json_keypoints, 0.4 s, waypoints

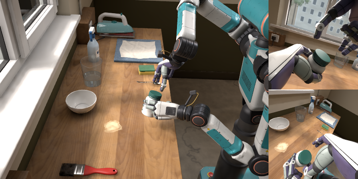R 476 58 232, 23 26 -94, 20 -96 -22, 80, tips 15 0 122, 24 95 122, 6 95 123, -8 31 78, -18 32 70. L 500 84 142, 50 -74 -45, -86 -39 -32, 60, tips 15 -9 123, 24 -83 123, 6 -84 123, -8 -28 64, -17 -31 57. Camera 585 1006 897, 0 -80 -59, -100 -2 3
{"right": {"points": [449.3, 26.4, 344.3, 466.5, 105.8, 242.8, 486.1, 10.0, 220.6], "thumb": [15.3, -0.1, 122.1], "index": [23.7, 95.0, 121.7], "middle": [5.9, 95.3, 122.5], "ring": [-8.3, 31.2, 78.0], "little": [-18.2, 32.0, 70.5]}, "left": {"points": [440.6, 173.5, 195.3, 465.9, 68.8, 129.1, 534.8, 99.8, 154.4], "thumb": [15.2, -8.6, 123.2], "index": [23.7, -83.0, 122.9], "middle": [6.2, -83.6, 122.7], "ring": [-7.9, -28.4, 64.3], "little": [-17.1, -31.0, 56.6]}}

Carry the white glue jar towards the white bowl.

{"right": {"points": [450.5, 26.8, 341.1, 467.7, 105.3, 239.3, 487.0, 11.4, 217.6], "thumb": [15.3, 1.9, 122.1], "index": [23.7, 94.0, 121.7], "middle": [5.9, 93.3, 122.5], "ring": [-8.3, 31.1, 77.6], "little": [-17.8, 32.1, 70.8]}, "left": {"points": [439.9, 173.1, 195.4, 472.5, 71.5, 131.6, 528.3, 97.3, 152.1], "thumb": [19.5, -57.4, 105.4], "index": [21.1, -52.4, 117.5], "middle": [6.0, -58.4, 115.6], "ring": [-8.1, -28.5, 62.7], "little": [-16.6, -31.1, 57.5]}}
